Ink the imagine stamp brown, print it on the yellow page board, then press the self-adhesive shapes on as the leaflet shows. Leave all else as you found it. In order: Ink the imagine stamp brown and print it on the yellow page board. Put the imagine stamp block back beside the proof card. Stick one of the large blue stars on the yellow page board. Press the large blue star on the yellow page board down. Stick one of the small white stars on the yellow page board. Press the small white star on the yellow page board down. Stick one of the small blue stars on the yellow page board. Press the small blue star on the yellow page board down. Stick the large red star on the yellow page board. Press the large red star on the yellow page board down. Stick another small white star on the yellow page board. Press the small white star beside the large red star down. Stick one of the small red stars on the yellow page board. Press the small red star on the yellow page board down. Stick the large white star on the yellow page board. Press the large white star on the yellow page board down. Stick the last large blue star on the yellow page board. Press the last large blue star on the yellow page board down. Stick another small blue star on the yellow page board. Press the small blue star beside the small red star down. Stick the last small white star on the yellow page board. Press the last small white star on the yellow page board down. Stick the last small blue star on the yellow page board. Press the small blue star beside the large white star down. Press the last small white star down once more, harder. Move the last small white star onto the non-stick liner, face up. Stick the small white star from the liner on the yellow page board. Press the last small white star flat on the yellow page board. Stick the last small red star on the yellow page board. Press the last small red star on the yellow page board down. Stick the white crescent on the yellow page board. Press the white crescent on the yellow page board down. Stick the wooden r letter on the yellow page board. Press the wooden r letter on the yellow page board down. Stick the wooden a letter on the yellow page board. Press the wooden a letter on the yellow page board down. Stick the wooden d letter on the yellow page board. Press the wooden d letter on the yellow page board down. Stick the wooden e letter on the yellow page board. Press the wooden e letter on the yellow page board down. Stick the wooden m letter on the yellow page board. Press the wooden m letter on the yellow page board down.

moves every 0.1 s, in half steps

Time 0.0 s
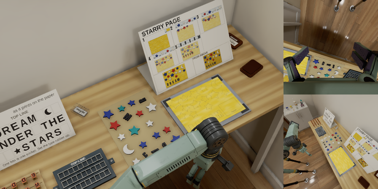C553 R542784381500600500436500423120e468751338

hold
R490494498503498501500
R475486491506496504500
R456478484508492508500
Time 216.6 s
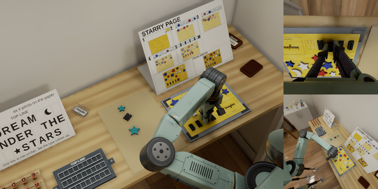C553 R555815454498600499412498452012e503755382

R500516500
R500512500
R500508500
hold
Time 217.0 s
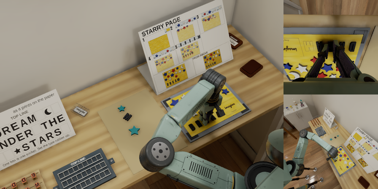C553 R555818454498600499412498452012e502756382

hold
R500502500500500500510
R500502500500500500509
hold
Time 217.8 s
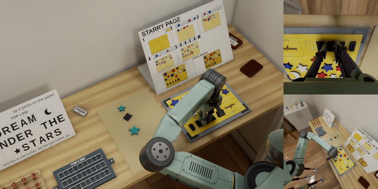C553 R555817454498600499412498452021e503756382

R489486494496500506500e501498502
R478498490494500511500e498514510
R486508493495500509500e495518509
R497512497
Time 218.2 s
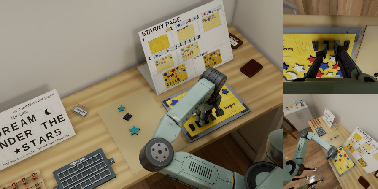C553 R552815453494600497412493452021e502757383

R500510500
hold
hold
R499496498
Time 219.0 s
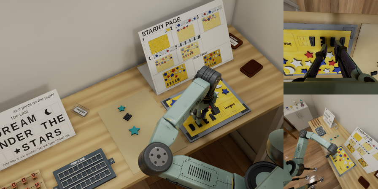C553 R547811453497600498414497450021e501758378

R411482509503486497500
R407490511500484500500
R403494512500482500500
R402496511500482500500
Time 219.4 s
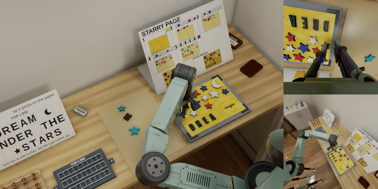C553 R526809456500600499420499440021e499760371

R404498510501484502500
R405500512501484502500
R405502512501484502500
R405502512499484503500
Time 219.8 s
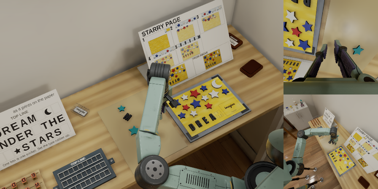C553 R508808458500600499427500431021e498762370

R402504511499482503500
R407508511501484502500
R408510513501484502500
R416512512501486502500
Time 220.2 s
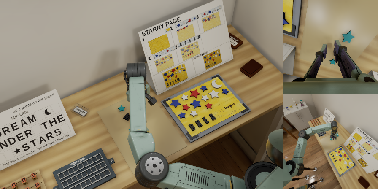C553 R484810461500600499438499422021e498764374

R434514508501488502500
R453516507501492502500
R472514505501494502500
R488510503
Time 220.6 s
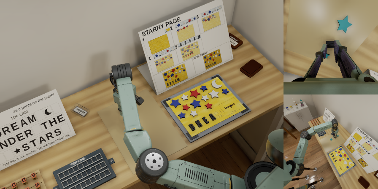C553 R473813462500600499444499417021e498766377

hold
R501500502
hold
R501500502501500502519
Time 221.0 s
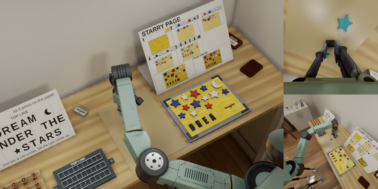C553 R473813462500600499444499417021e498766378

R500504500
R500510500
R500514500
R500514500
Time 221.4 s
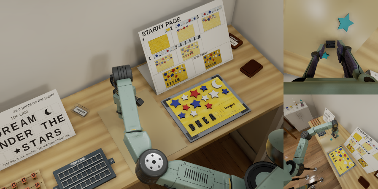C553 R473815462499600499444498417040e498767377

R500516500
R500518500
R500516500
R500510500
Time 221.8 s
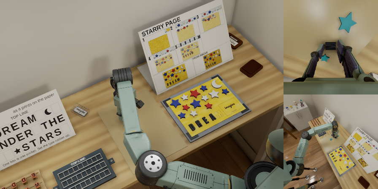C553 R473819462499600499444499417040e498769377

hold
hold
hold
R500500500500500500487
hold
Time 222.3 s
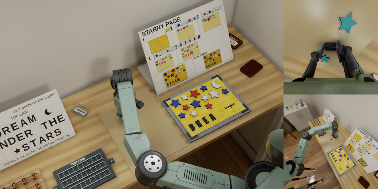C553 R473819462499600499444499417038e498769377

hold
hold
hold
R500500500500500500494
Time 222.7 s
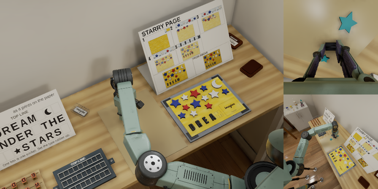C553 R473819462499600499444499417031e498769377

R500494500
R500482500
R513472499500496500500
R537466500500488500500
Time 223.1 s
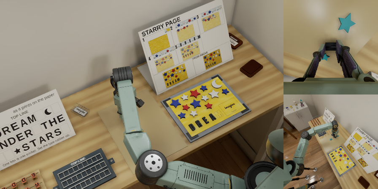C553 R474816462499600499445499417031e498767377

R565466501500480500500
R587474500499472498500
R600482501499468498500
R602488500499468498500
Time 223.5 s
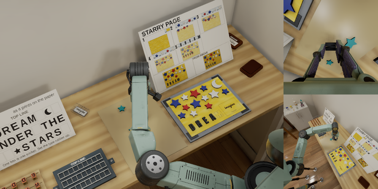C553 R491810462499600499462499408031e499762374

R605492501499466498500
R605492501501466497500
R605494501501466497500e509474507
R607496501499466498500
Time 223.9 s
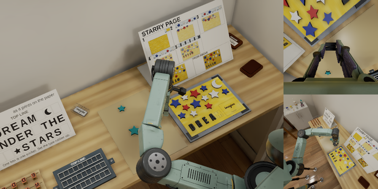C553 R511809462499600499484499401031e500757374

R604498500499466498500
R605500501499466498500
R605502501499466498500e506504534
R603504502501466497500e506510539
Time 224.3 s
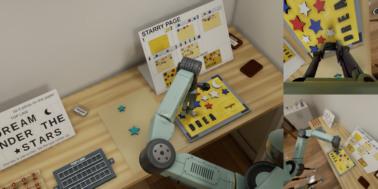C553 R538808462499600499513499401031e503754380

R602506500501466497500e513498540
R604506500500468500500e513508551
R596510501500470500500e514510553
R583514502499472498500e517498545
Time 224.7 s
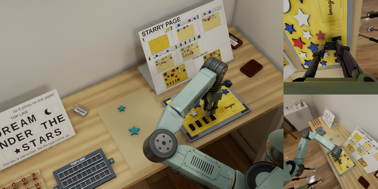C553 R557810462499600499534499406031e506754390

R564516501499478498500
R541516500500486500500e508506525
R520514500e498522516
R506506500501498497500e496518506
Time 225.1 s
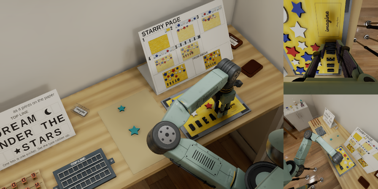C553 R569813462500600499547499412031e508756397

Re497506499
hold
hold
R499506503
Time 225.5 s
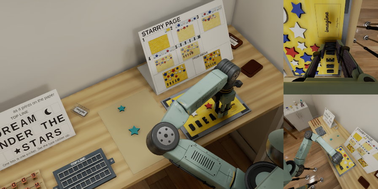C553 R570814462501600499548499412031e508756396

R496512502
R498514501
R500514500501498502500
R500512500
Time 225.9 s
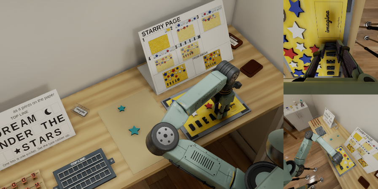C553 R569816462501600499548499412031e507757397

R500508500500500500500
hold
R500504500
hold
hold
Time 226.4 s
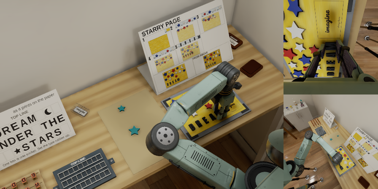C553 R569817462500600500548499412031e507758397

R500504500500500500510
R500504500500500500503
R500496500
R500482500
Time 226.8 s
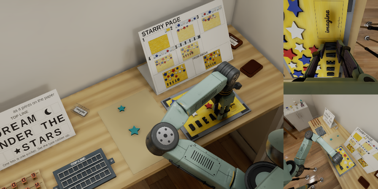C553 R569817462500600500548500412034e507758397

R505480491495500498500
R517492473489500494500
R519504473489500494500
R509512485
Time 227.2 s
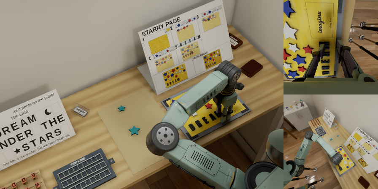C553 R572815458503600493548493413034e507757397

R503512497
hold
hold
R500496500
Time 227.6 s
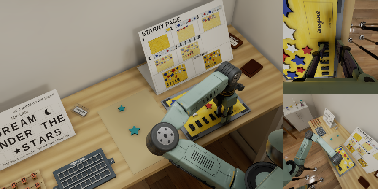C553 R572816458503600493548493413034e507758397

R499484498
R486464488505500502500
R475454478511500506500
R480466483509500505500
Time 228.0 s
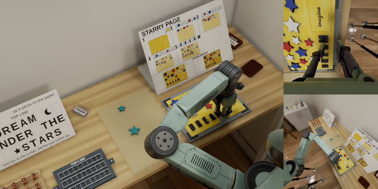C553 R569808455501600499548498412034e506754392

R493490494503500503500
hold
hold
R469482474500500500540
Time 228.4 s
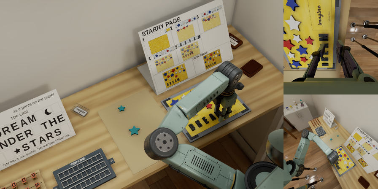C553 R568808454500600499548499412035e506753390

R436466447500500500540
R419462432499500498540
R420470434499500498540
R423476435498500501540
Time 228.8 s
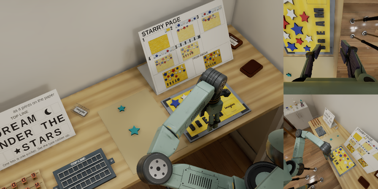C553 R551800440501600500548499412063e500755370

R419478432498500501540
R417480433498500501532
R420484434e511496398
R433488444e518484410
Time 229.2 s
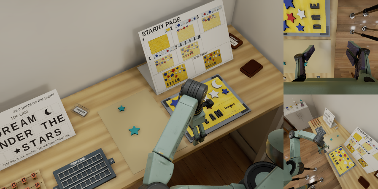C553 R534796426501600500548499412099e500758348

R449490456
R471496477
hold
R500500500
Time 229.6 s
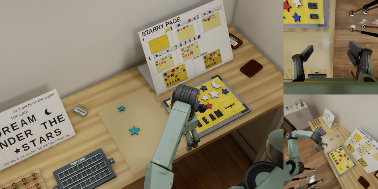C553 R529795422501600499548499412100e501759339

hold
hold
hold
hold
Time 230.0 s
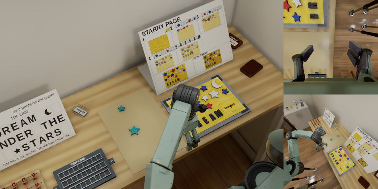C553 R529795422500600499548499412100e501758340

hold
hold
hold
hold
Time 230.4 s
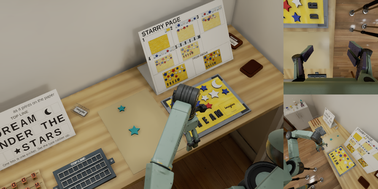C553 R529795422500600499548499412100e501758340

done
